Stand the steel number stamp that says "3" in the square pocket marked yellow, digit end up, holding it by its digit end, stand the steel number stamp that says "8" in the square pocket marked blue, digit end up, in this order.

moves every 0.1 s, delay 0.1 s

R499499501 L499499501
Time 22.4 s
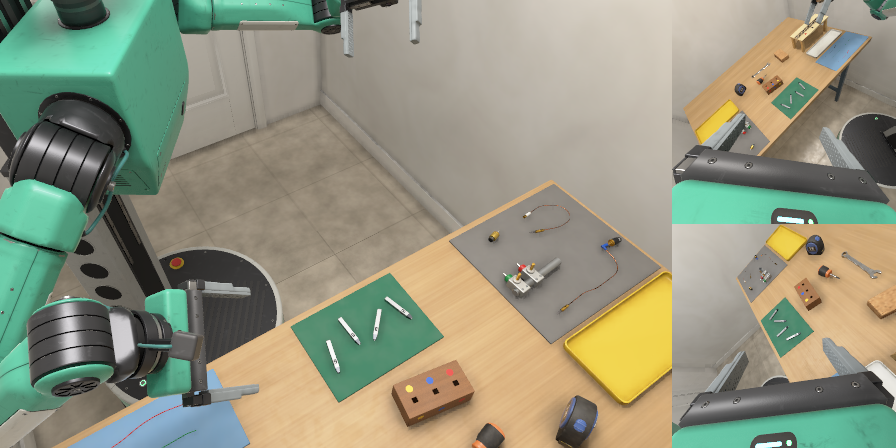C549 R475647327564567538513539409110e373675303 L522614444502565424413539531110e499646544

R502502502499500499500
R506506504499501498500
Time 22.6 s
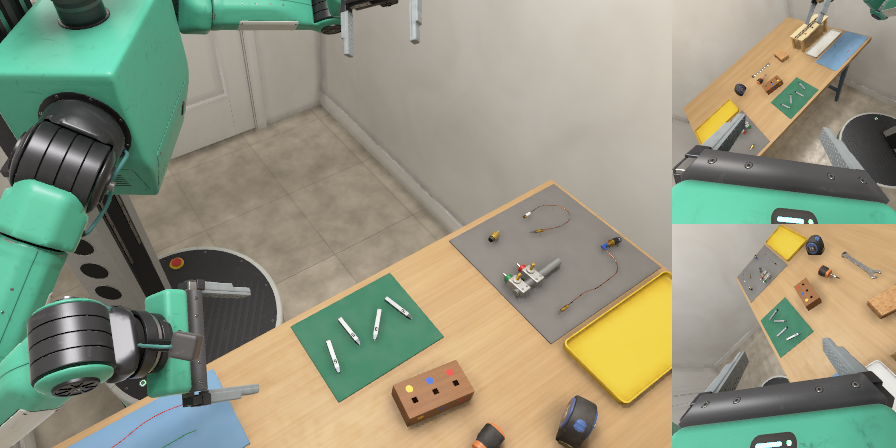C549 R475647327564567538513539409110e373675303 L522613444502565424413539531110e499646544

R514514508497503495500
R523523512495506493500
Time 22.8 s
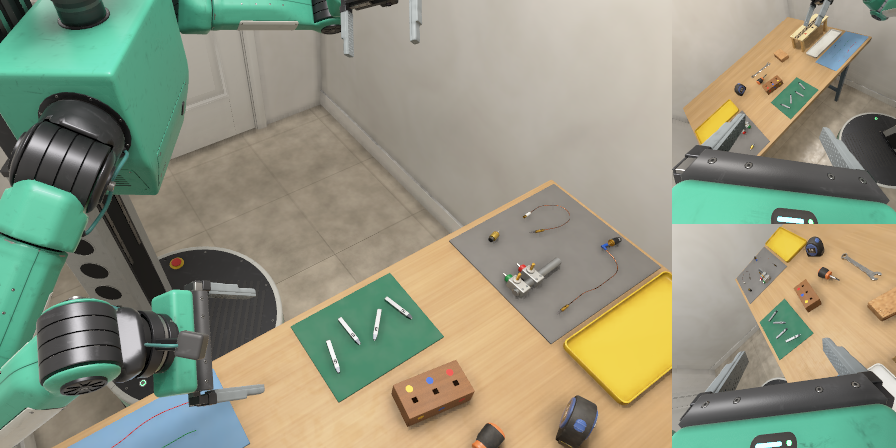C549 R477649328566566536513538408110e373675304 L522613444502565424413539531110e499645544

R532530515494509492500
R537533515494512492500
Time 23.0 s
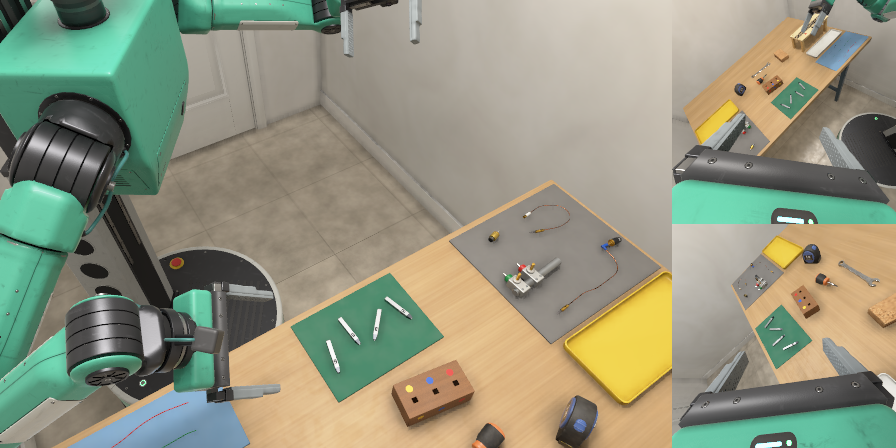C549 R483655330571564530510533406110e372677305 L522613444502565424413539531110e499645544

R538533516494514493500
R536531516494516495500
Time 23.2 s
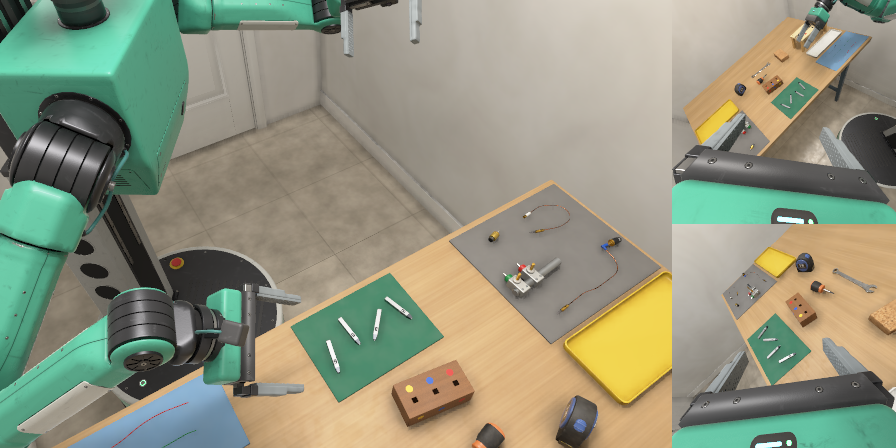C549 R492662333576561520503529404110e373679306 L522613444502565424413539531110e499645544

R534528516495518498500
R531526516496519500500
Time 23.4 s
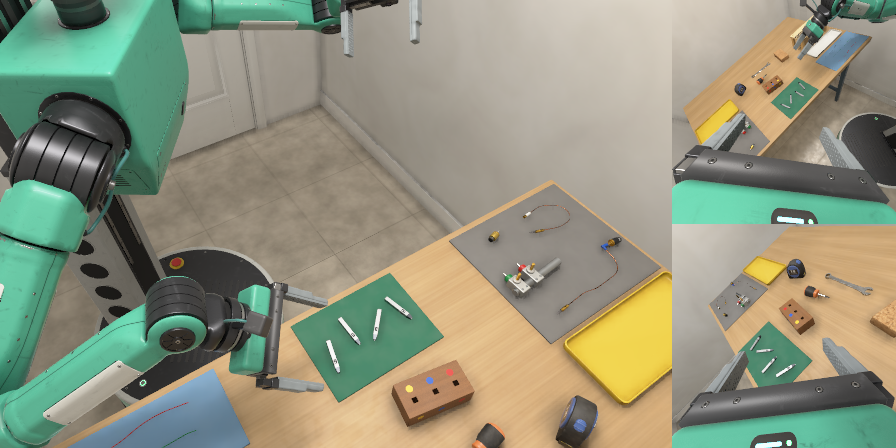C549 R500669336579560508492525403110e376678305 L522613444502565424413539531110e499645544

R527524516496518502500
R522523516496516504500
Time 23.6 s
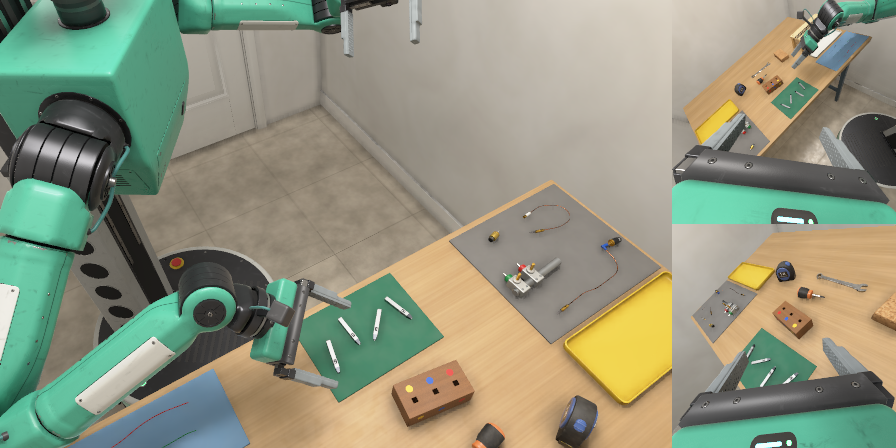C549 R507675339579561496478522405110e384677301 L522613444502565424413539531110e499645544

R517525517495515506500
R512530521495514509500
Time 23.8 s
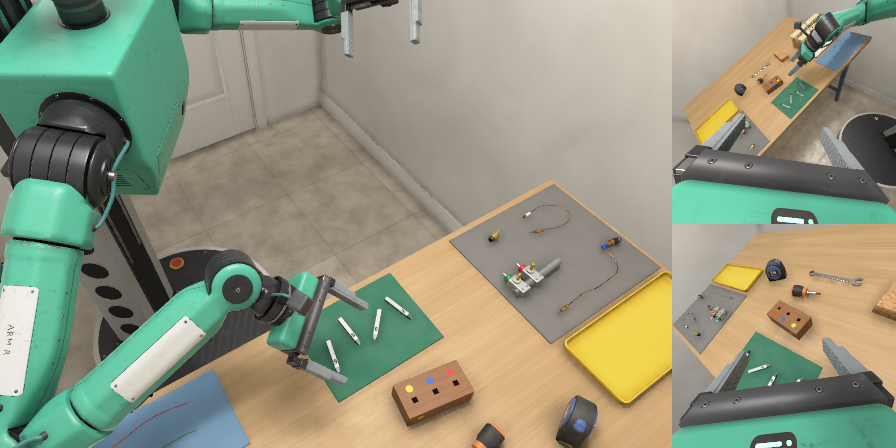C549 R511680342576563485467518407110e396676299 L522614444502565424413539531110e499645544

R508533525495511511500
R502535529495506511500e541528525
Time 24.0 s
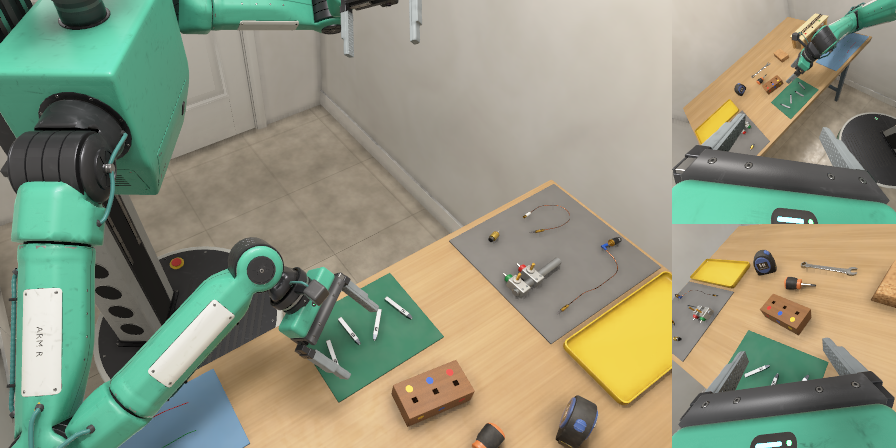C549 R514687347569568475456512411110e407680301 L522613444502565424413539531110e499645544

R498533527495502509500e530508511
R495522518497499506500e518494499
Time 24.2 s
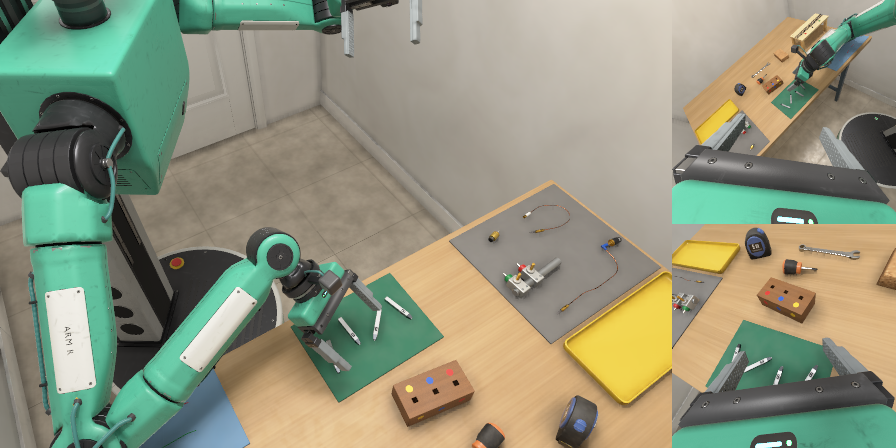C549 R514695353563572470452505412110e417686307 L522614444502565424413539531110e499645544

R496512509498499504500e511492496
R497505504e506496498
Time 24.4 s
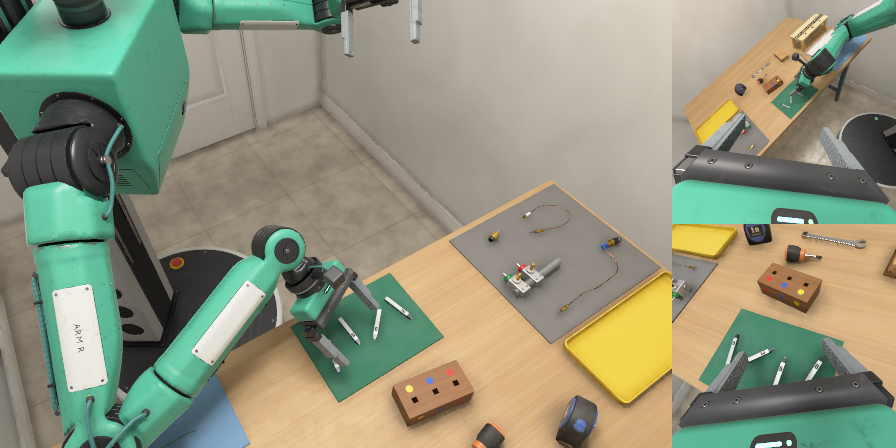C549 R514699356560574469453501412110e421685306 L522614444502565424413539531110e499645544

R498502502500499501500e502498499
hold
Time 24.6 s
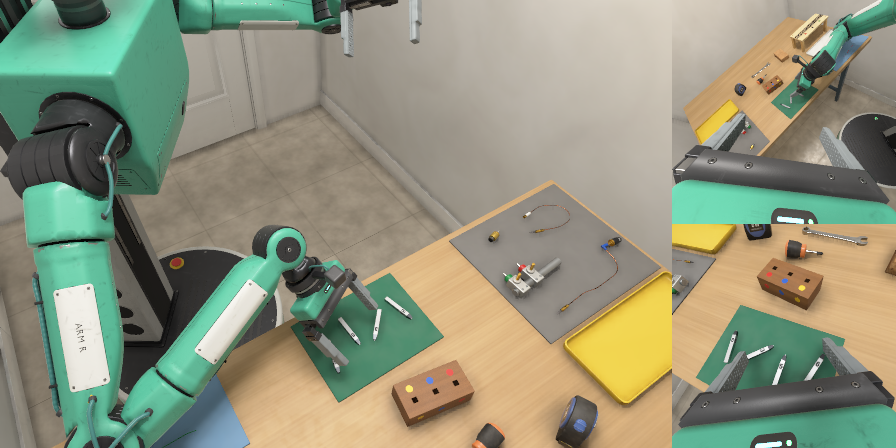C549 R513700356559574468453500412110e422684306 L522614444502565424413539531110e499645544

R499499501
hold
hold
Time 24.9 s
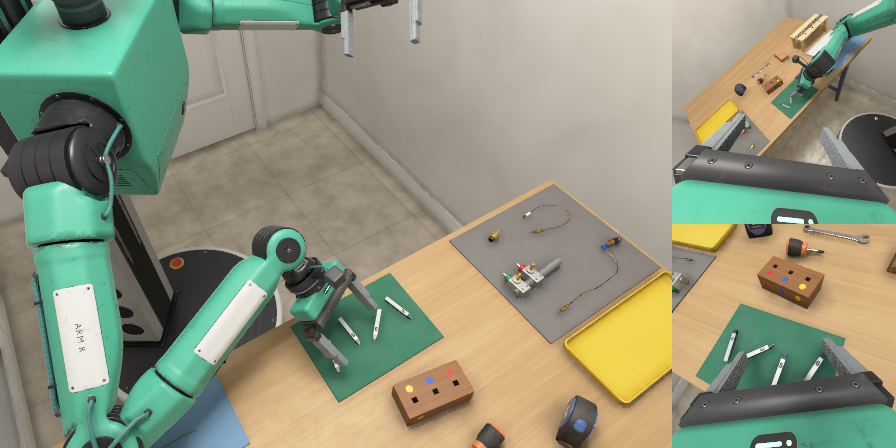C549 R513700356559574469454500411110e422684306 L522613444502565424413539531110e499645544

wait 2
R499499501
R498498502
hold
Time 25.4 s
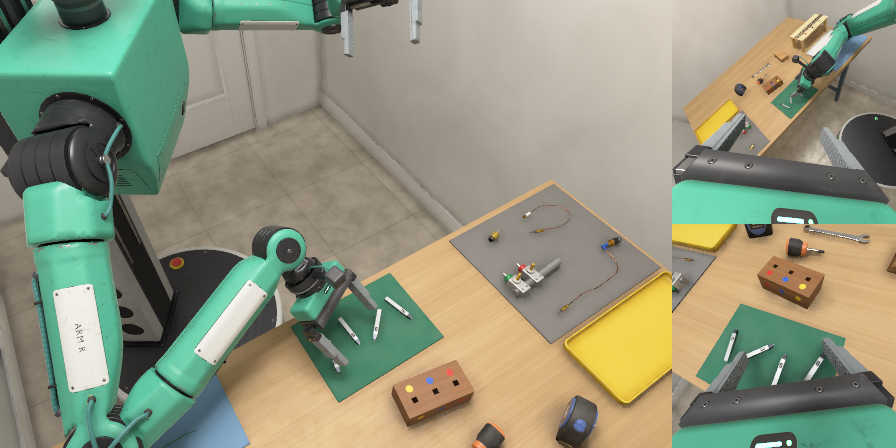C549 R513700356559574469454500411110e422684306 L522613444502565424413539531110e499645544

hold
hold
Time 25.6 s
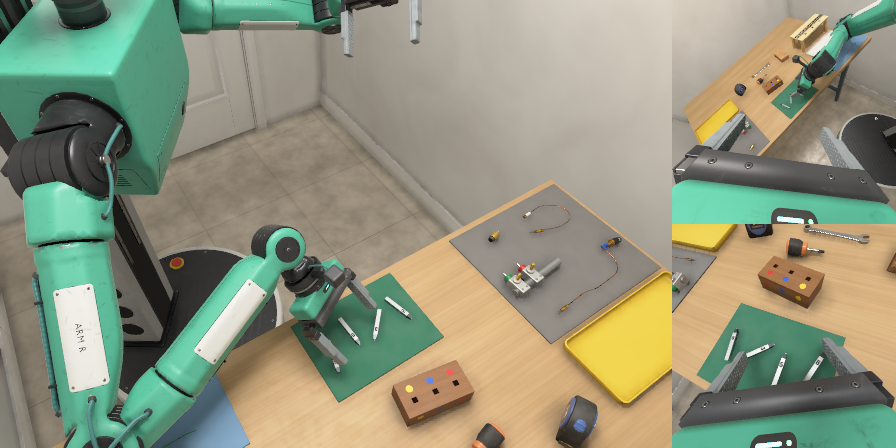C549 R513700357559574469454500411110e422684306 L522613444502565424413539531110e499645544

R500499501501502501497e506499501
R500499502502504503489e512498502
R501499502503507505500e519498504
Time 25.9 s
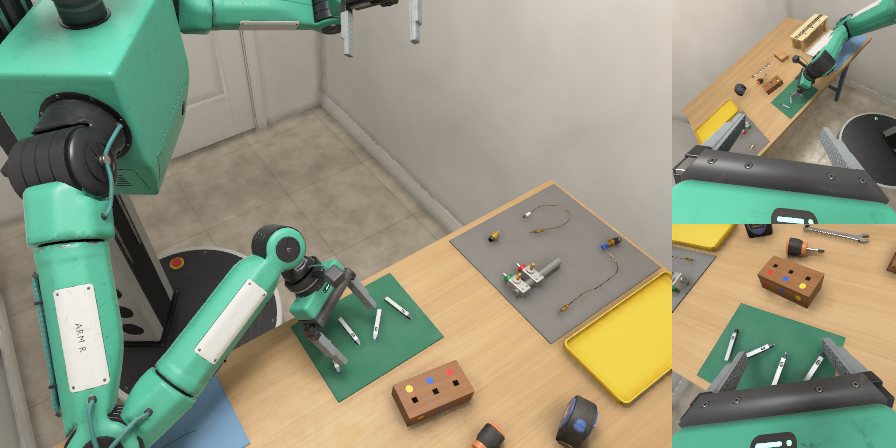C549 R513700357559575469453500412107e423684306 L522613444502565424413539531110e499645544

R502499503504510508489e526498506
R503499504506513509500e531495507
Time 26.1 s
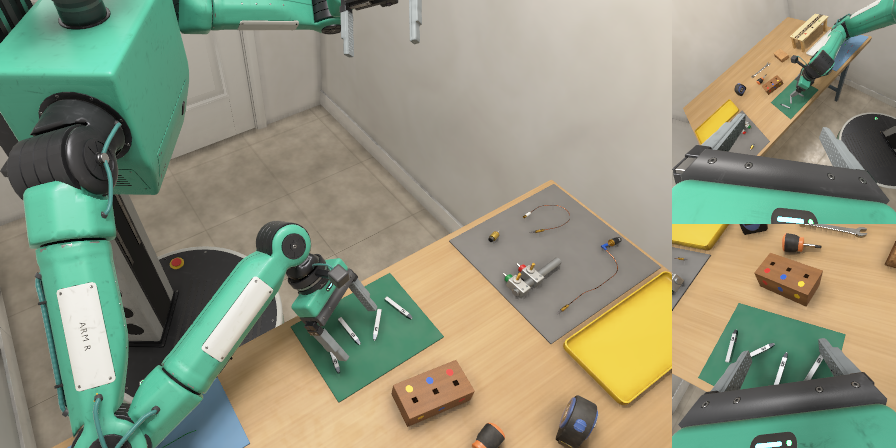C549 R513700357554578468449500414099e426683306 L522613444502565424413539531110e499645544

R503499505507514510490e532491506
R502499505508514510500e529488504
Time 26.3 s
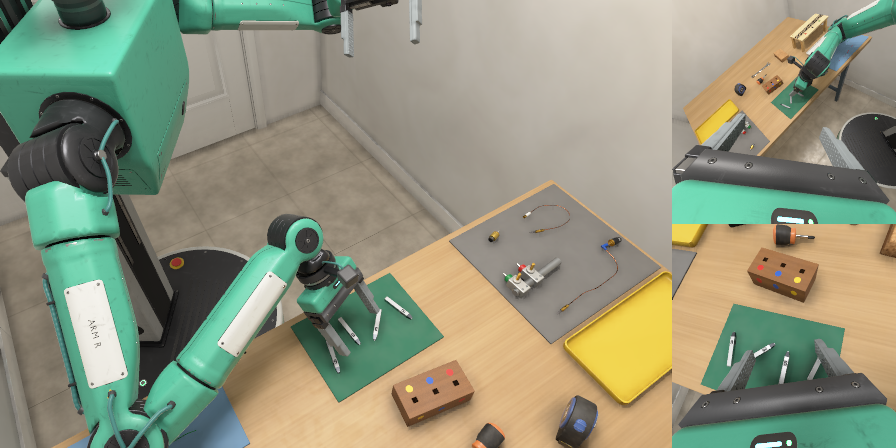C549 R514700358546582467441500419088e432682307 L522613444502565424413539531110e499645544

R502499505508514509490e526486503
R502500505509515509500e523486502
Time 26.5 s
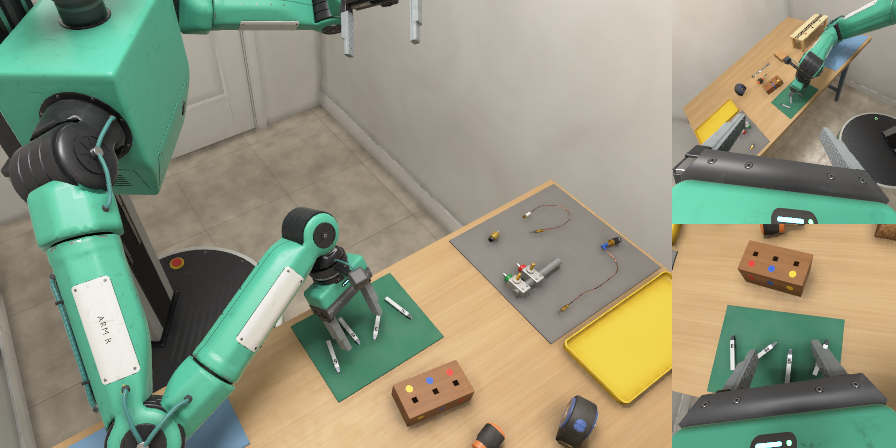C549 R515700359537587467433500426078e438680308 L522614444502565424413539531110e499645544

R503501504509515509489e520485501
R503501504510514508500e516484499
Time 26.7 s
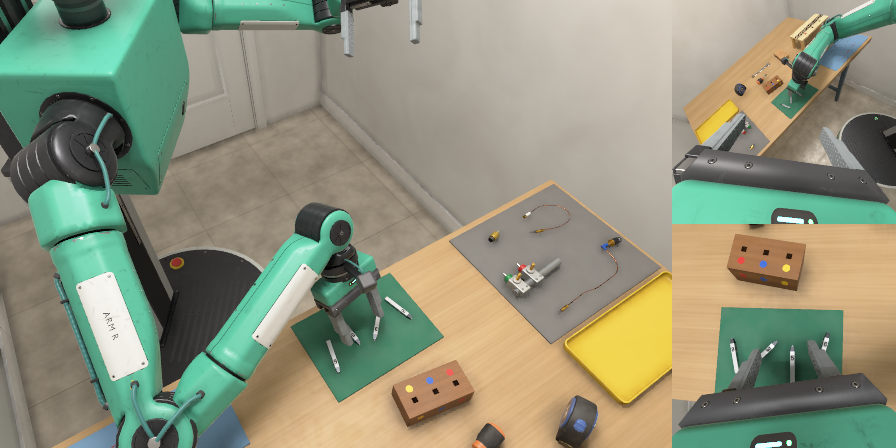C549 R515700360527591469425500434068e443677308 L522613444502565424413539531110e499645544

R503501504510514507490e513483497
R502501504510514507500e511483496
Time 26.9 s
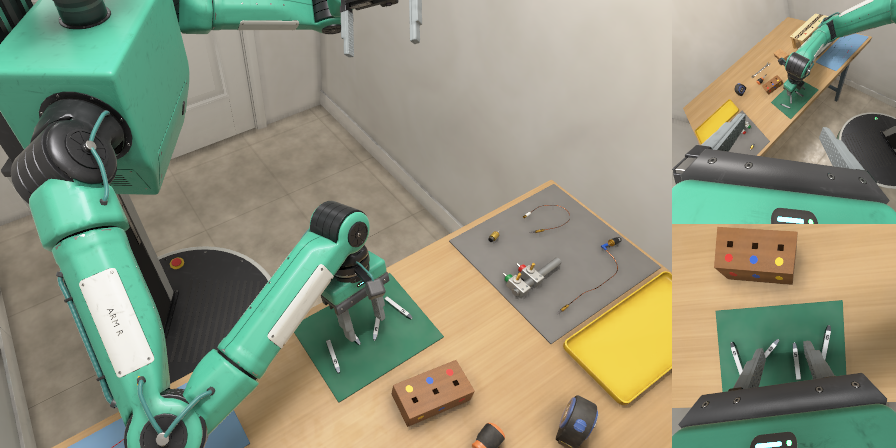C549 R516701360519595474418500442057e446673308 L522613444502565424413539531110e499645544

R503501504511514506490e508483495
R503501503511515505500e505483494
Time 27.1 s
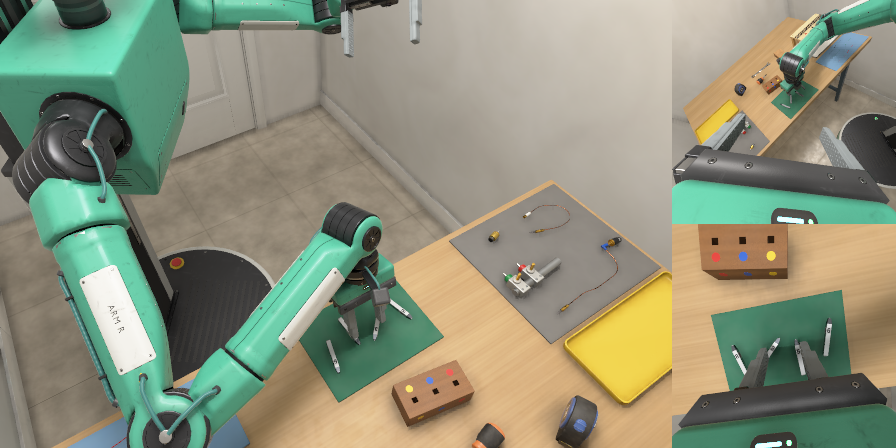C549 R517701361512597479413500451047e449669307 L522614444502565424413539531110e499645544

R502501503512515505491e502488495
R502501503512514504500
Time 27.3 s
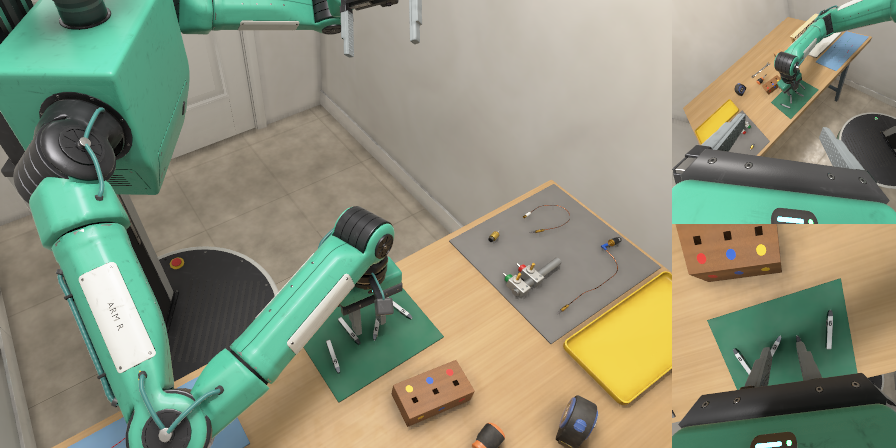C549 R518702362506599486408500461037e450666306 L522613444502565424413539531110e499645544

R502502503512514503500
R502502503512514503500
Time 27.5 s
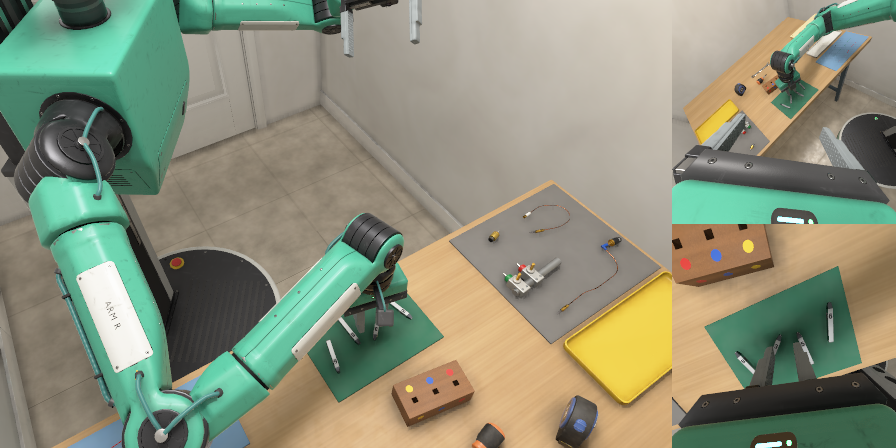C549 R518702362502600493405500468028e449665305 L522614444502565424413539531110e499645544

R502502503512515503500
R502502502512515502500
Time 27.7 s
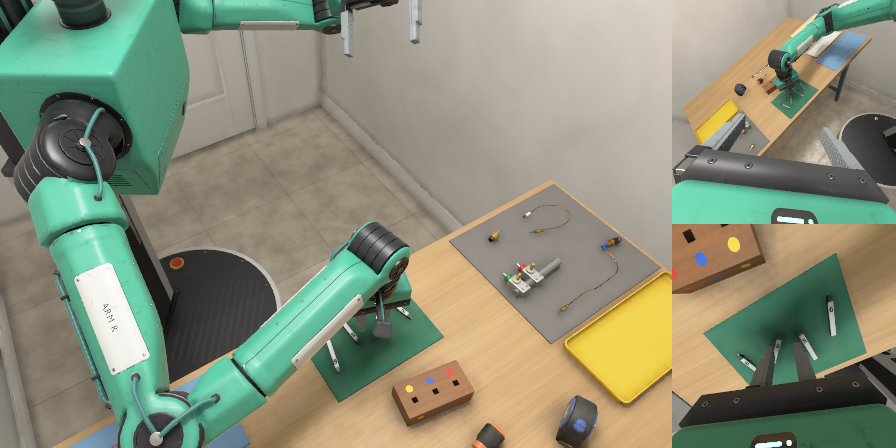C549 R519703363499600504402500481028e448666305 L522613444502565424413539531110e499645544

R502503502512514501497
R501502502512514500497
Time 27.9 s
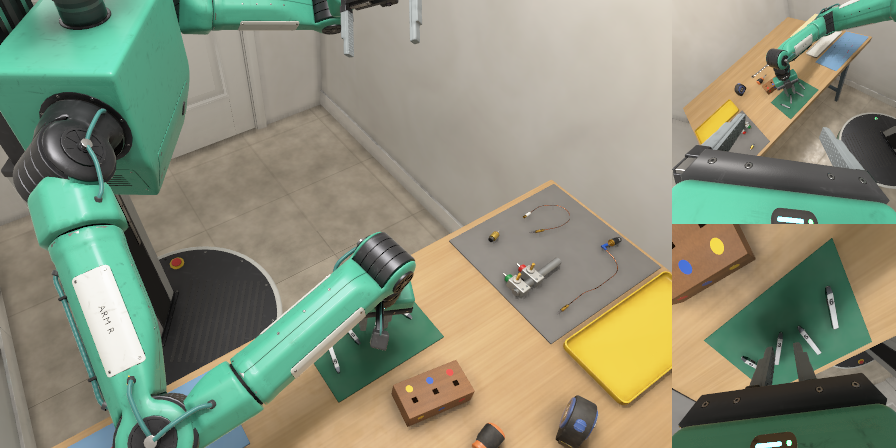C549 R520703363499599512400500492028e446667304 L522613444502565424413539531110e499645544

R501502502512514499500
R501502501512513499500
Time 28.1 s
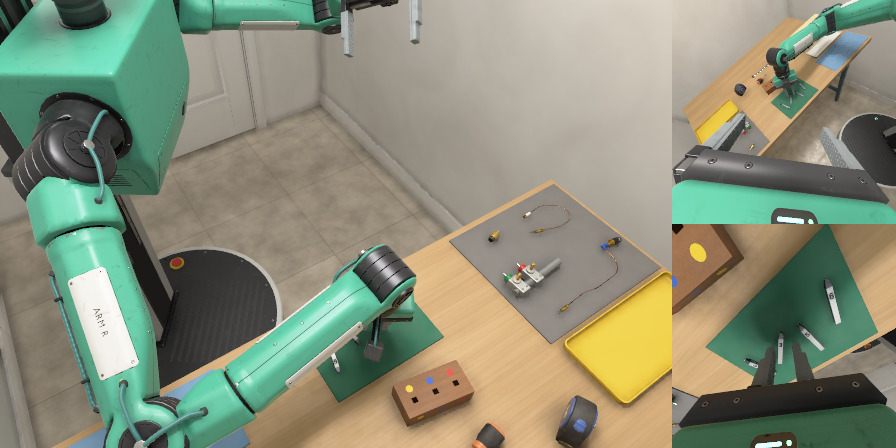C549 R520704363500598521400500502025e443667303 L522613444502565424413539531110e499645544

R500502500511512499500
R500501500507509499500
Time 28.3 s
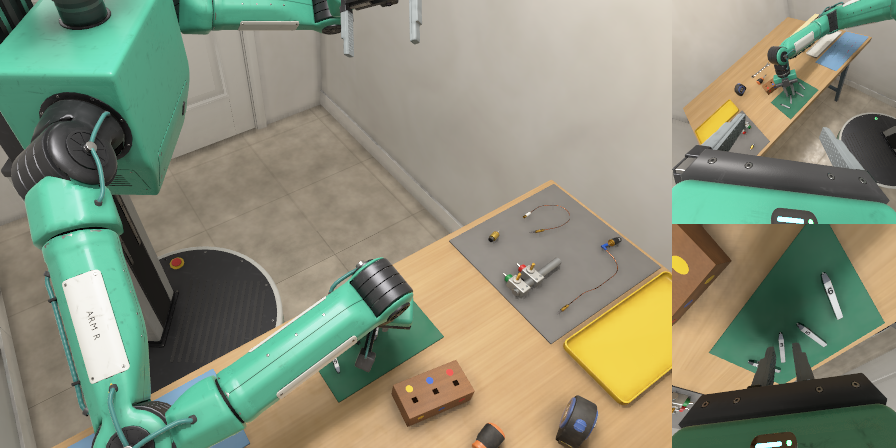C549 R521704364503596528400500510025e439668301 L522613444502565424413539531110e499645544

R500500501504505499500
R500499501502502499500
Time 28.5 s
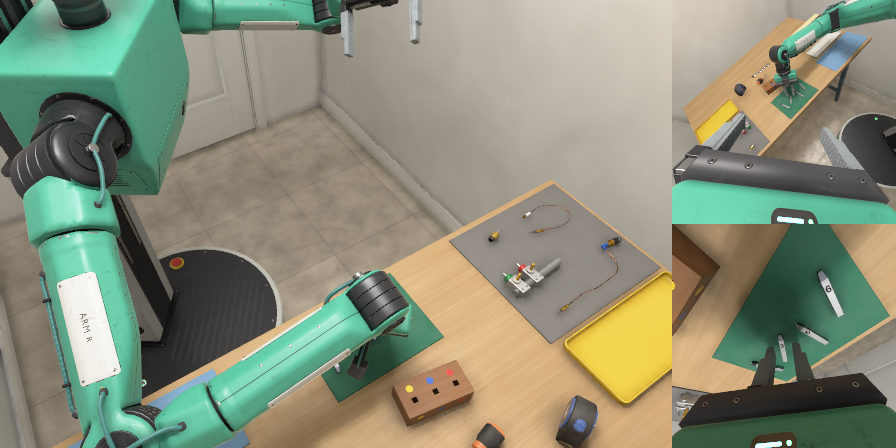C549 R521705363506594534402500518025e436668300 L522613444502565424413539531110e499645544

R499499501501501500500
hold
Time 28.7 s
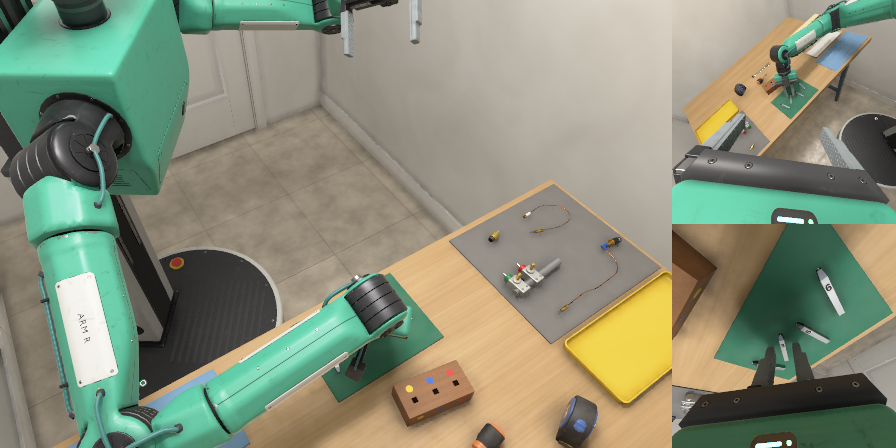C549 R521705363508593536402500521025e435668300 L522613444502565424413539531110e499645544

hold
R499500501
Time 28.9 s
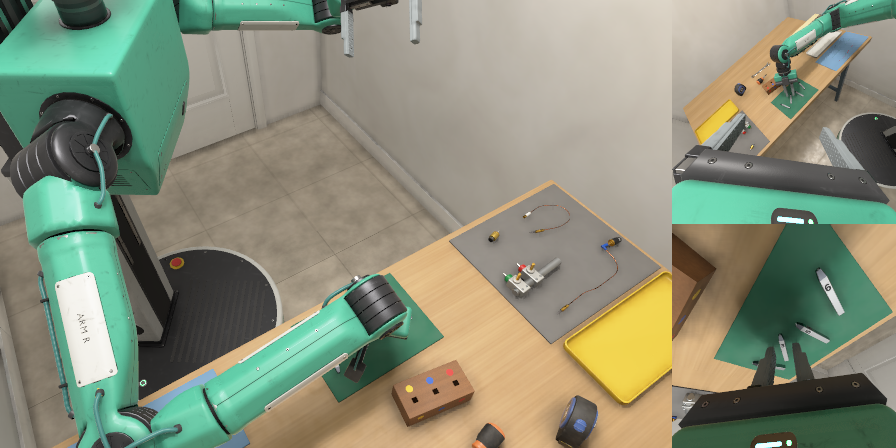C549 R521705363508593537402500522025e435668300 L522613444502565424413539531110e499645544

R500502501
R500503501500501500500
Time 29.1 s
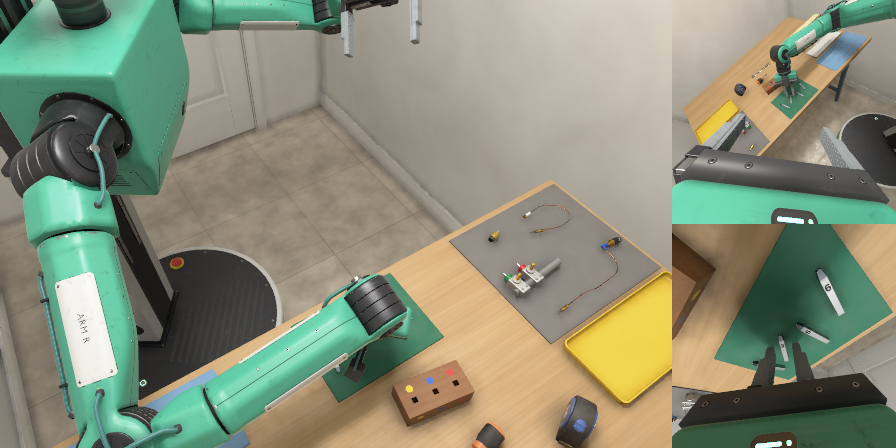C549 R521705363508593537402500522025e435668300 L522613444502565424413539531110e499645544

R500504501
R499504501
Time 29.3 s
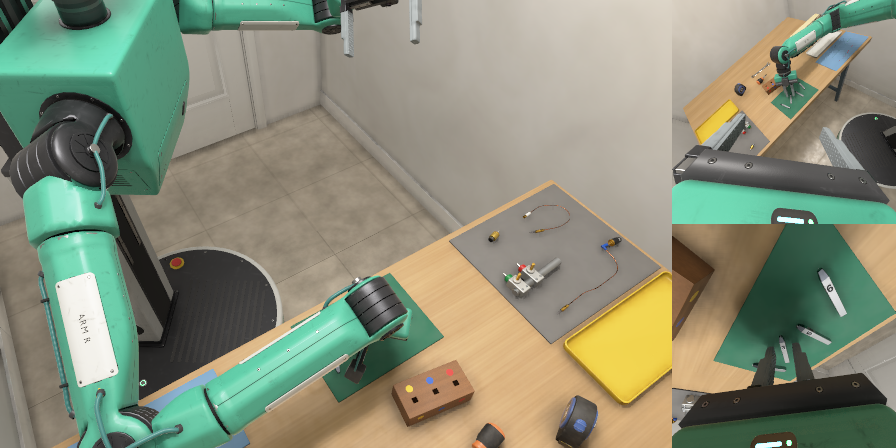C549 R521707363508593537403499522025e435668300 L522613444502565424413539531110e499645544

R499504501
R499504501
